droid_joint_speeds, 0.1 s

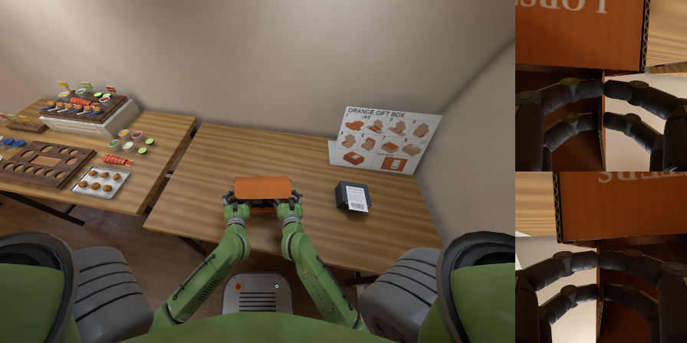R joints -31 -37 10 126 123 51 127, 447 -119 968, 92 -1 -39, 3 100 3, 0, tips 19 -9 130, 18 4 130, -18 6 131, -18 -9 131. L joints -44 -39 21 116 108 65 136, 445 80 967, 92 4 -39, -6 100 -3, 0, tips 18 8 130, 18 -5 130, -18 -7 131, -18 9 131. Torso joints 773. Base. Head 0 54. Camera 102 0 1610, 58 0 -81, 0 -100 0

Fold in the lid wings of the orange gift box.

[0.00, 0.00, 0.00, 0.00, 0.00, 0.00, 0.00, 1.00, 0.000, 0.000, 0.000, 0.000, 0.000, 0.000, 0.000, 0.000, 0.000, 0.000, 0.000, 0.000, 0.00, 0.00, 0.00, 0.00, 0.00, 0.00, 0.00, 1.00, 0.000, 0.043, 0.009, 0.000, -0.050, 0.000, 0.000, -0.052, 0.018, 0.000, 0.048, 0.013, 0.000, 0.000, 0.000, 0.00, 0.00, 0.00]
